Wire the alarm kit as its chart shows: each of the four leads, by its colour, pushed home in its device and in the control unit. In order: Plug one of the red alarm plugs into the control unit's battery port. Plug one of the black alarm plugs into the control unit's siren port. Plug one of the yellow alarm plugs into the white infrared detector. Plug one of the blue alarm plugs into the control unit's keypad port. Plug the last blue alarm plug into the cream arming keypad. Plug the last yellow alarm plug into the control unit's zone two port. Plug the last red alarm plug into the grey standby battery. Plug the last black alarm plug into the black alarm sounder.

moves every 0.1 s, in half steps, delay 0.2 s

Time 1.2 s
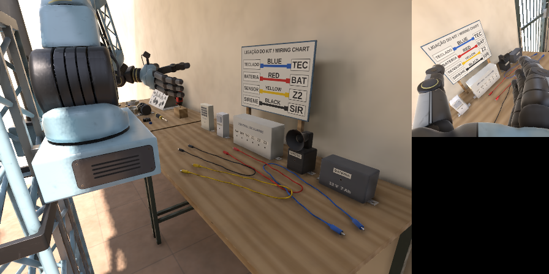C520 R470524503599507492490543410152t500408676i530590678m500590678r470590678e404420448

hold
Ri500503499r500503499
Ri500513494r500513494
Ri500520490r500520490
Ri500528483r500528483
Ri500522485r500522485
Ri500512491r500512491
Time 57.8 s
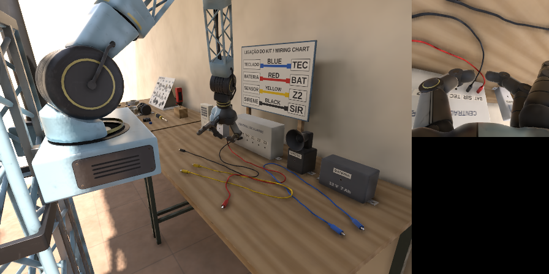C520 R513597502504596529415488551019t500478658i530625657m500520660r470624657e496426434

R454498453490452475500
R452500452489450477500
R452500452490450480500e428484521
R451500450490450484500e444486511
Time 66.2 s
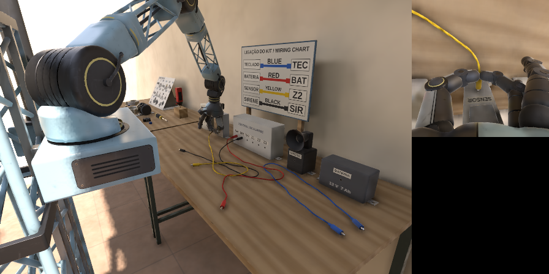C520 R501606560494598517444483581000t500487658i530594676m500507661r470595676e473456473

R511488510t500516489m500476482
R515490510t500517489m500474481
R517492510
R515492510503498499500
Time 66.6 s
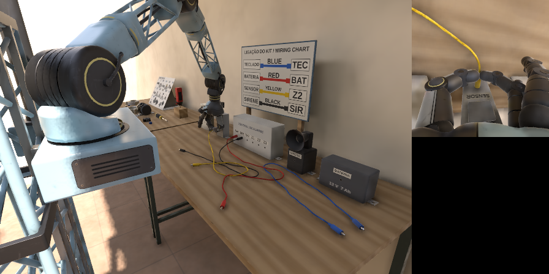C520 R502604561494598516442483580000t500487659i530594676m500507661r470595676e474455473

R514492509
hold
hold
R505496504
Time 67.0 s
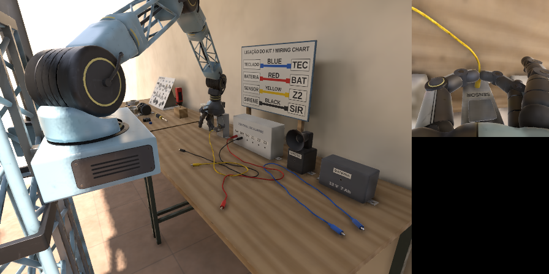C520 R503604561493598517442483580000t500486659i530594676m500507661r470595676e475456472

R500496500
R498496499
hold
hold
hold
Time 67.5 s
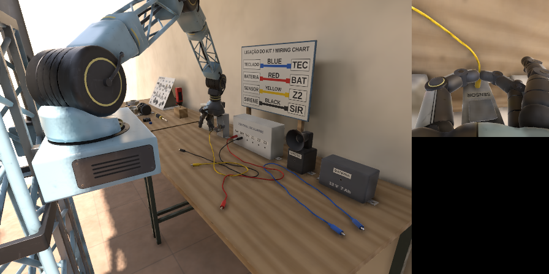C520 R503604561494598517442482580000t500487659i530594676m500507661r470595676e475455472

Rt500516489i500503499m500477483r500503498
R502498501t500506494i500513493m500491491r500514492
Rt500495499i500519489m500507497r500524485
Rt500491501i500522486m500513499r500521487
Rt500490500i500519486m500514500r500514490
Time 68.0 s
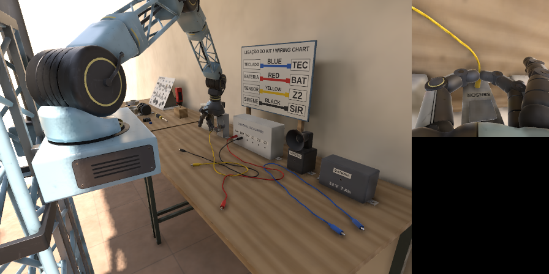C520 R503604561494598517442482579000t500486659i530601673m500507661r470602672e475455472

Rt500491500i500513490m500509501r500509493
Rt500495499r500506495
Rt500499499
Rt500501500
